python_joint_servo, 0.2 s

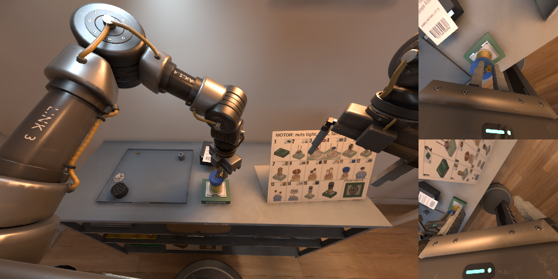R joints 150 41 -113 133 -74 44 -141, 359 -268 340, 0 0 -100, -64 -77 0, 110. L joints 118 -4 -115 106 -56 20 -29, 436 -8 146, 0 0 -100, -75 -67 0, 20. Torso joints 687. Base. Camera 133 8 590, 73 8 -67, 11 -99 0
right.servo_j([2.610, 0.721, -1.965, 2.320, -1.288, 0.773, -2.468])
right.gripper.move(0.110)
left.servo_j([2.058, -0.065, -2.013, 1.850, -0.985, 0.348, -0.506])
left.gripper.move(0.020)
torso.move(0.687)
base.move(0.000, 0.000, 0.000)

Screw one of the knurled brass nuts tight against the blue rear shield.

right.servo_j([2.609, 0.722, -1.965, 2.322, -1.287, 0.772, -2.467])
left.servo_j([2.036, -0.055, -1.987, 1.847, -1.022, 0.335, -0.248])
left.gripper.move(0.000)
